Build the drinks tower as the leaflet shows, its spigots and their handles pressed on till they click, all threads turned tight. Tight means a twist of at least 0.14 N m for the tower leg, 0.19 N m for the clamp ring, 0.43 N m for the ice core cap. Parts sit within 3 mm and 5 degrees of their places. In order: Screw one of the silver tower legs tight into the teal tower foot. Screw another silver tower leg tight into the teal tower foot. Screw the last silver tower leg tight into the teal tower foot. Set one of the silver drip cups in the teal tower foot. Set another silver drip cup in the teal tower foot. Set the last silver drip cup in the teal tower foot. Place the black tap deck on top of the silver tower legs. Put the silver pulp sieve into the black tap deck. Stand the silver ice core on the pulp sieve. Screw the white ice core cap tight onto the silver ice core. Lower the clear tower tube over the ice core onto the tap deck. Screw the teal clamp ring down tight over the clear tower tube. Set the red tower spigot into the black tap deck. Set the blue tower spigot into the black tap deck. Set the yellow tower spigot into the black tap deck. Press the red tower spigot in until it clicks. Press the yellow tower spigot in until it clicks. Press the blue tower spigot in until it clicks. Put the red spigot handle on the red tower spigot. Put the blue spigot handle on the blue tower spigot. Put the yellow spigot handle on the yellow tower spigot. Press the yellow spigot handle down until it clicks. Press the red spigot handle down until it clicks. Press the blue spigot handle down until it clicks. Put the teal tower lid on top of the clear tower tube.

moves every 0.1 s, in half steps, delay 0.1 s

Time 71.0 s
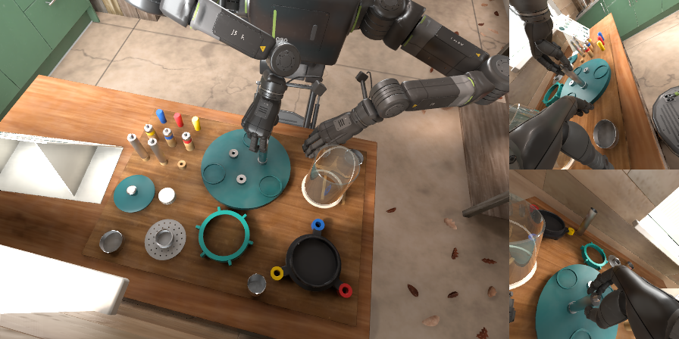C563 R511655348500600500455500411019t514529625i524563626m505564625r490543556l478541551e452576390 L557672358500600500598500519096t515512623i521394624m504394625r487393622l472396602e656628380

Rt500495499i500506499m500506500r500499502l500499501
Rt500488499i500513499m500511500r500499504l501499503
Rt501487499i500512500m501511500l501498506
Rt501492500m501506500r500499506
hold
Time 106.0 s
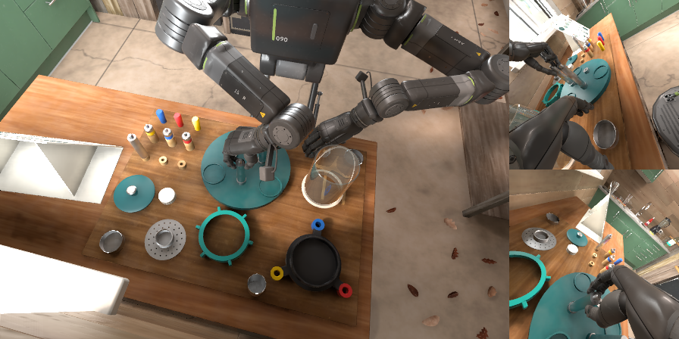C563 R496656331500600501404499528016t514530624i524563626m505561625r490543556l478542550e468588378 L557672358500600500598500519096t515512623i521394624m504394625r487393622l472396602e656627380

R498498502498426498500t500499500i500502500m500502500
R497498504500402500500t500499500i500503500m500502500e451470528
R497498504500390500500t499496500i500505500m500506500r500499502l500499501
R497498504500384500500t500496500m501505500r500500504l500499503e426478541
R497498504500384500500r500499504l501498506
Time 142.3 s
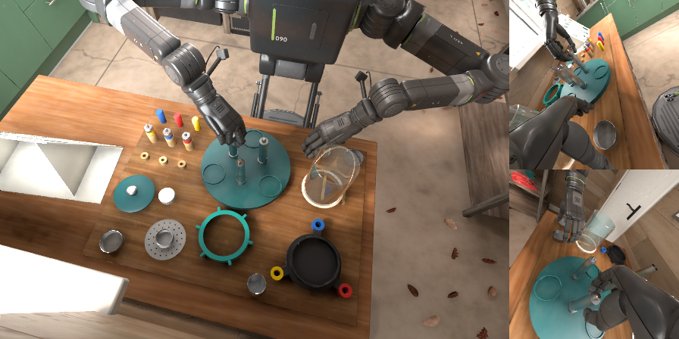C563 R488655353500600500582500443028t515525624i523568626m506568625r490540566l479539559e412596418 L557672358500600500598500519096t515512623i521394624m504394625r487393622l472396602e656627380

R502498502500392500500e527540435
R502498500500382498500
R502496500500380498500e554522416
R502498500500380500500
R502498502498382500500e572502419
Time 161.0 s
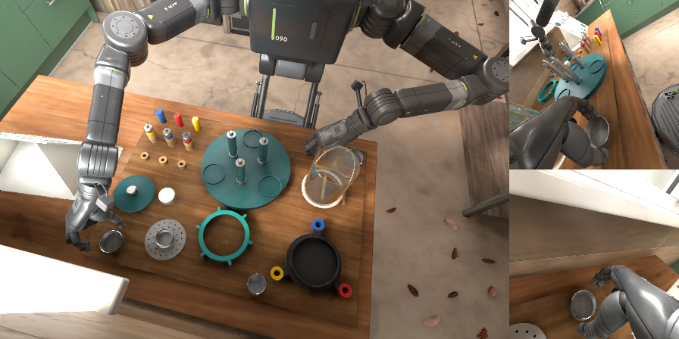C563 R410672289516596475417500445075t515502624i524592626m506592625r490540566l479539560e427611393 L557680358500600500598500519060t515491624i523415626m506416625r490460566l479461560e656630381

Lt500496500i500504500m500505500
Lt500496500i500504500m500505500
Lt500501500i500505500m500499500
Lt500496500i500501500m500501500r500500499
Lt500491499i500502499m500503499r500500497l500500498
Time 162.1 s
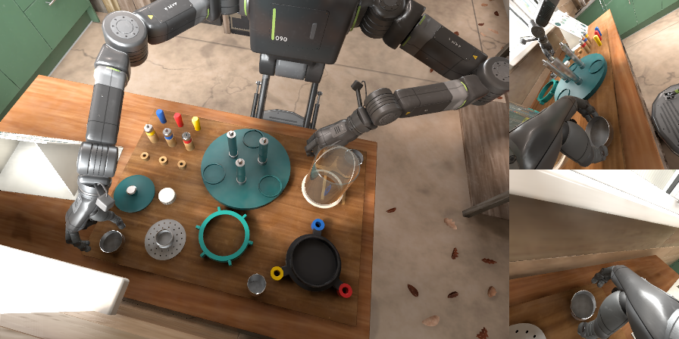C563 R410672289516596475417500445075t515502624i524592626m506592625r490540566l479539560e427611393 L557680358500600500598500519051t515487624i524420626m506421625r490460561l479461556e656630381

hold
L495482503r500499497l500500498
L491460507
L467446517
L436452530r499499499l500499499
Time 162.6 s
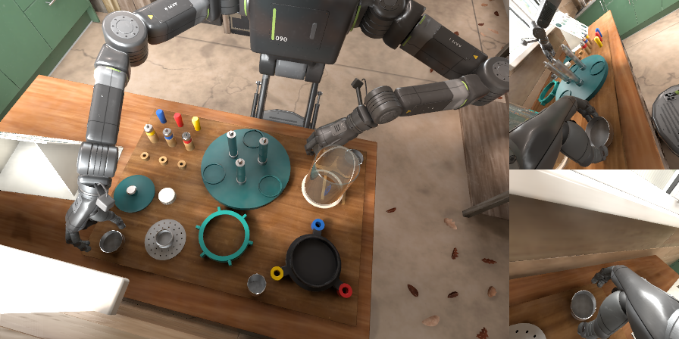C563 R410672289516596475417500445075t515502624i524592626m506592625r490540566l479539560e427611393 L556678358500600500598500519051t515487624i523420626m506421625r491460558l479460553e656629380

L408466542
L397480546e400512417
L393488545500500502500r500498499l500499499e387512421
L392490541
L388488530
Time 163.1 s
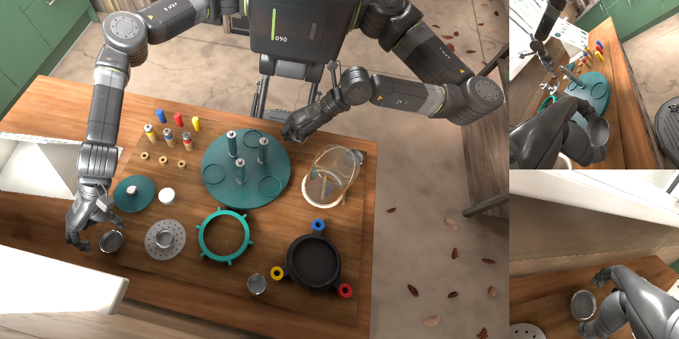C563 R410673289516596476417500445075t515502624i524592626m506592625r490540566l479539560e427612393 L538670366500600500598500519051t515487624i523420626m506421625r490459557l478459552e637631363

L388486516
L392490501
L404498492
L431514491
L463528494
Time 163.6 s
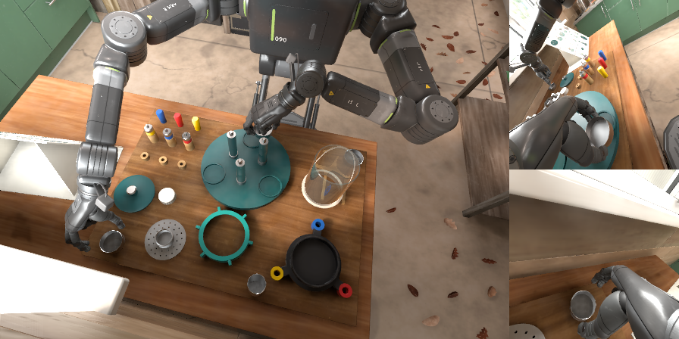C563 R409673289516596475417500445075t515502624i524592626m506592625r490540566l479539560e427611393 L509668369500600500598500519051t515487624i523420626m506421625r490457556l478459551e608633351

L488528498
R504496503
L502502500500500502500
hold
hold
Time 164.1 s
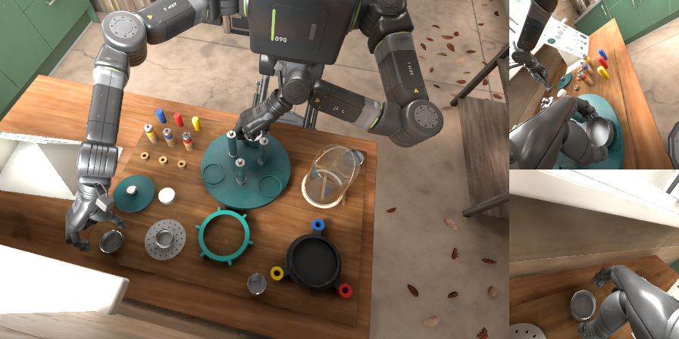C563 R410672289516596475417500445075t515502624i524592626m506592625r490540566l479539560e427611393 L504673368499600500598501519051t515487624i523420626m506421625r490457556l478459551e603636351

hold
hold
L504498503
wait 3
L504500501
L504504503502500502500
L504506503
L502506502
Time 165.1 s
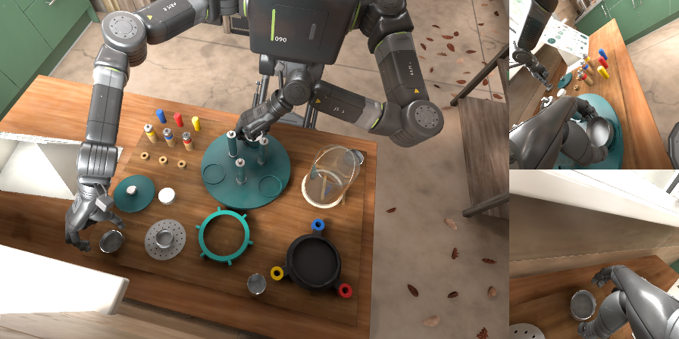C563 R409673289516596475417500445075t515502624i524592626m506592625r490540566l479539560e427611393 L504673368499600501598501519051t515487624i523420626m506421625r490457556l478459551e604637351

L502506502
L502508502
L502508502
L502508500
L502506500
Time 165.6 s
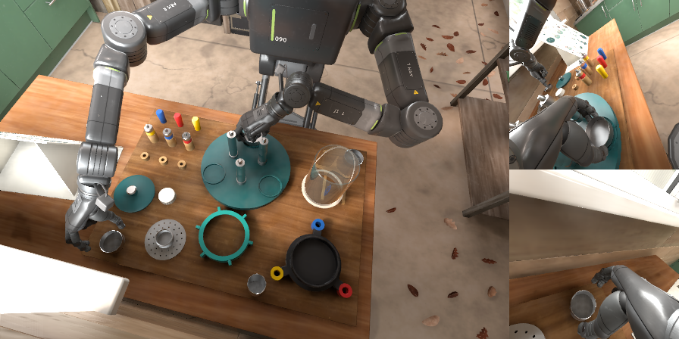C563 R409673289516596475417500445075t515502624i524592626m506592625r490540566l479539560e427611393 L504676368498600501598502519051t515487624i523420626m506421625r490457556l478459551e604638351

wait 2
Lt500491499i500504499m500504499
Lt500498500i500501500m500501500
Lt500501500i500499500m500499500
Lt500501500i500499500m500499500
Lt500502500i500498500m500498500
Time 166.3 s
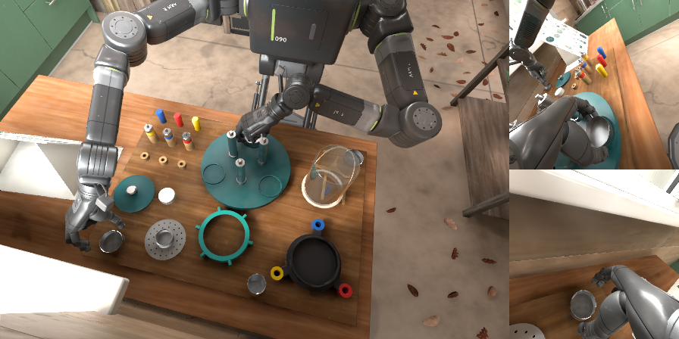C563 R409673289516596475417500445075t515502624i524592626m506592625r490540566l479539560e427612393 L504676368498600501598502519054t515489624i524419626m506420625r490457556l478459551e604639351

Lt500502500i500497500m500497500
Lt500506500i500494500m500492500r500501502l500501501
Lt500509500i500491500m500488500r500502504l500501503
Lt500507500m500492500r500503505
Lr500501506l501501505
hold
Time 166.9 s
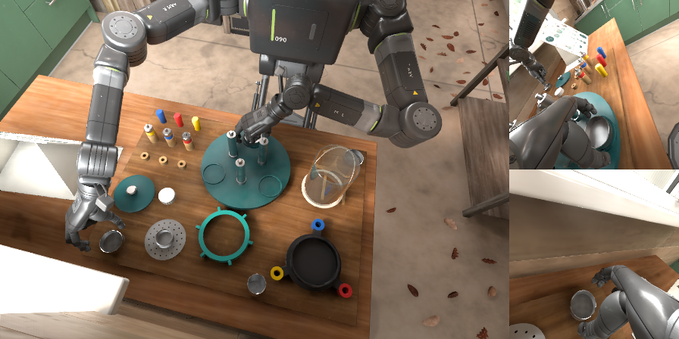C563 R409673289516596475417500445075t515502624i524592626m506592625r490540566l479539560e427611393 L504677368498600501598502519074t515498625i524409626m506408625r490460560l478460554e604639352

Lr500500504l500500503
Ll500500502
L502496502r500500502e500490498
L504486501r500500501
L506458501500498500500l501500501
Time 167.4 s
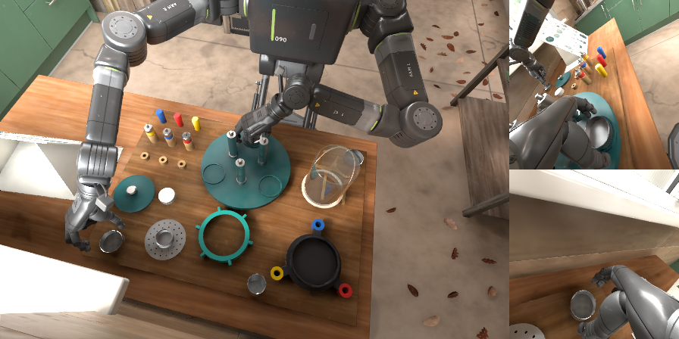C563 R409673289516596475417500445075t515502624i524592626m506592625r490540566l479539560e427611393 L504676368498600501598502519075t515498624i524409626m506408625r490460566l478461558e604638351

L512428500500496500500
L533408495500494500500
L562410492500492500500
L593434489500490500500
L613462488500490498500
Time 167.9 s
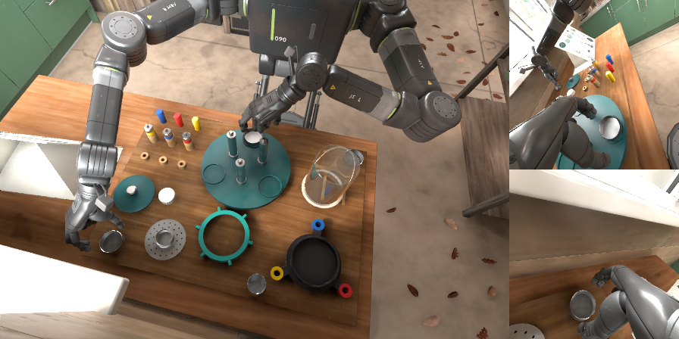C563 R409673289517596475417500445075t515502624i524592626m506592625r490540566l479539560e427611393 L512659367498600501597502524075t515498624i524409626m506408625r490460566l479461559e609629350

L622484486500490498500
L624494484500490498500
L623504480500490498500e634492575
L624510476500490498500
L622518473500490498500
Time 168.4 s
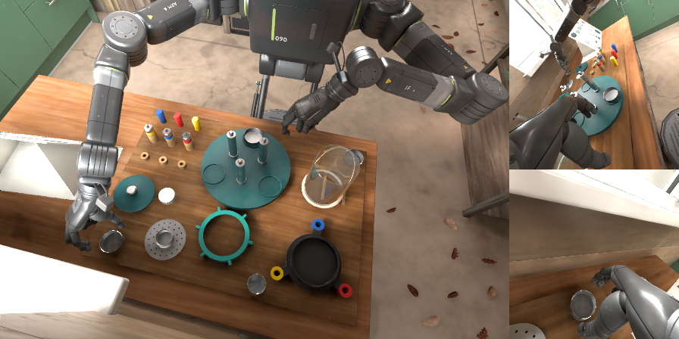C563 R409673289516596475417500445075t515502624i524592626m506592625r490540566l479539560e427611393 L541657363499600501595501532075t515498624i524409626m506408625r490460566l479461559e638626362

L618524471500490498500
L617528467500490498500
L613530464498490498500
L607536467498490498500
L596542469500490498500
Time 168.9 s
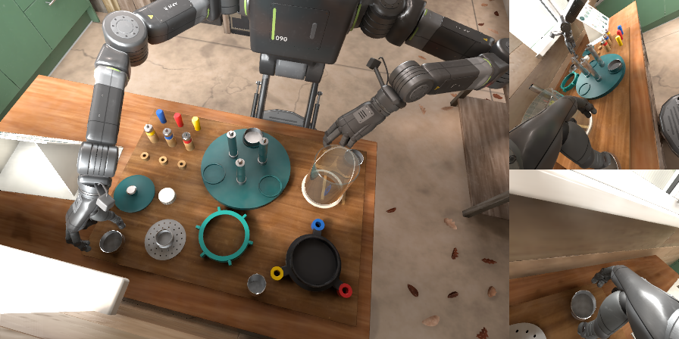C563 R410672289516596475417500445075t515502624i524592626m506592625r490540566l479539560e427611393 L567662357499600500592500539075t515498624i524409626m506408625r490460566l479461559e663623389

L568546479
L540540488500496500500
L515524496
L504508499498498500500
hold
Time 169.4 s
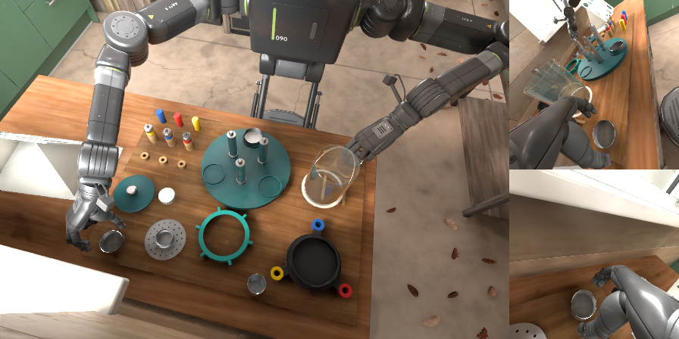C563 R410673289516596475417500445075t515502624i524592626m506592625r490540566l479539560e427612393 L582672352500600500590500544075t515498624i524409626m506408625r490460566l479461559e669620403

hold
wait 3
L497498504
L495498503
hold
hold
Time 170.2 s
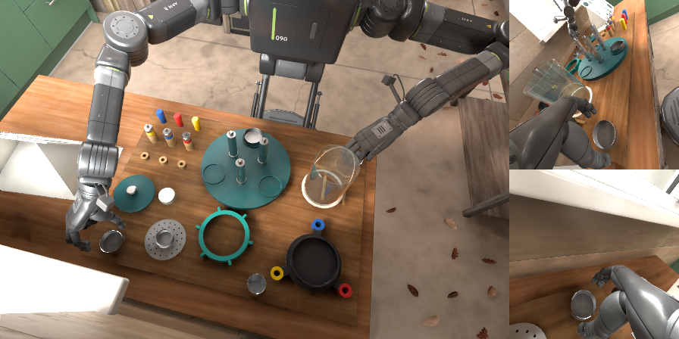C563 R410672289516596475417500445075t515502624i524592626m506592625r490540566l479539560e427611393 L581672352500600500590500544075t515498624i524409626m506408625r490460566l479461559e669620403

hold
L500516500t500497500i500502500m500503500
L500534500t500495500i500504500m500505500
L500542500i500504500m500505500
L500534502t500496500i500504500m500505500
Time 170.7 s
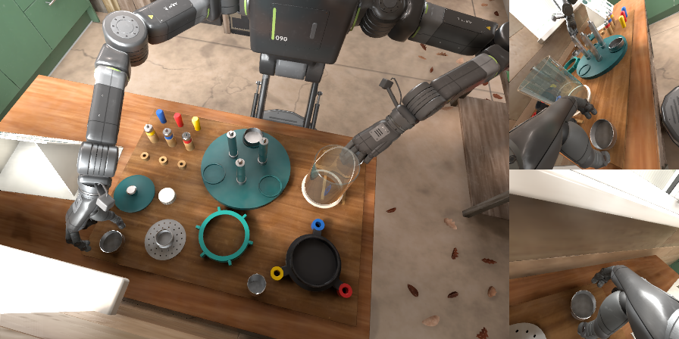C563 R410672289516596475417500445075t515502624i524592626m506592625r490540566l479539560e427611393 L581675352500600500590500544070t515496624i524411626m506411625r490460566l479461559e669621402

L500518502t500496500i500504500m500505500
Lt500496500i500504500m500505500
Lt500496500i500504500m500505500
Lt500496500i500504500m500505500
L500498500t500496500i500505500m500505500
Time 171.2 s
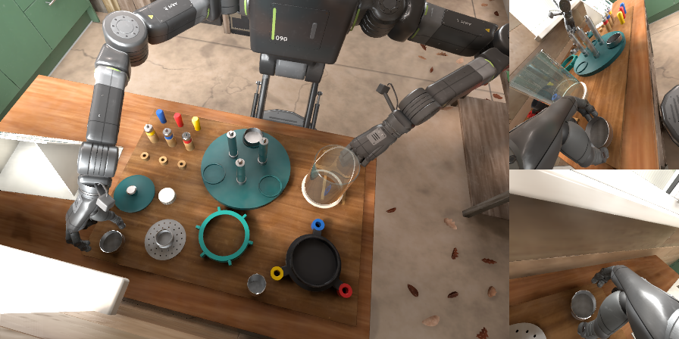C563 R410672289516596475417500445075t515502624i524592626m506592625r490540566l479539560e427611393 L581680352500600500590500544056t515489624i524417626m506419625r490460566l479461559e669622402

Lt500501500i500505500m501500500
Li500505500m500499500
Lt500496500i500501500m500502500
Lt500490499i500502499m500505499r500500498l500500499
Lt501485499i499504500m500507499r500500497l500500497
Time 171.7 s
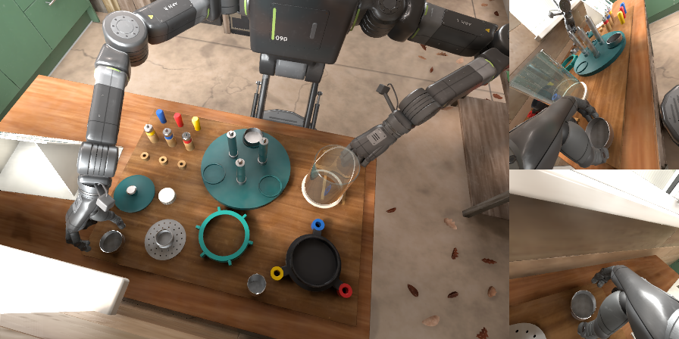C563 R410673289516596475417500445075t515502624i524592626m506592625r490540566l479539560e427611393 L581680352500600500590500544054t515490624i524421626m506421626r490460566l479461559e669622402

Lt501487499
Lt501487499i499507499m500507498r500500497l501500498
Lr500500497l501499498
Ll501499498
L500492502r500500497l500500498
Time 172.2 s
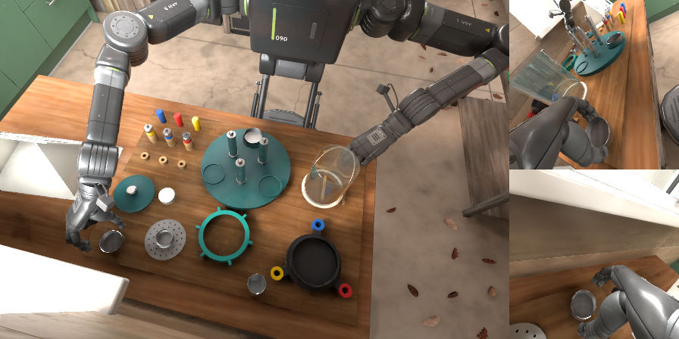C563 R410673289516596475417500445075t515502624i524592626m506592625r490540566l479539560e427611393 L581680352500600500590500544051t515488624i524421625m506422625r490460561l479460555e669622402

L500466502l500500498
L500434502500498500500m500506499r500499497l500500498
L498406502500496500500
L494390501500494500500l500499498
L488382498500492500500r499499498
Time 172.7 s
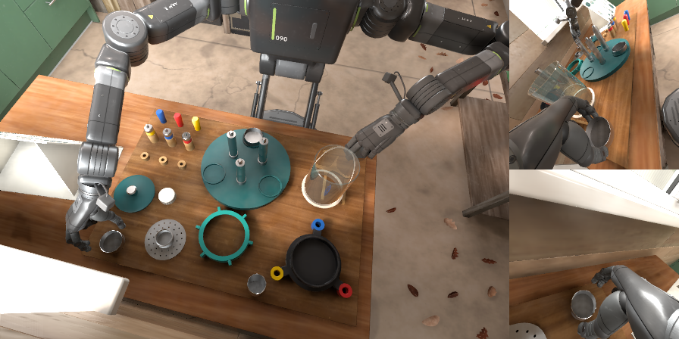C563 R410672289516596475417500445075t515502624i524592626m506592625r490540566l479539560e427611393 L581667351500600500589500546051t515488624i524421625m506422625r490459558l479460552e669620402

L483380495500492500500
L471384491500494500500e475492441
L458390487500494500500t500487499r500498499e462486423
L436408479500494500500
L417428474500494500500
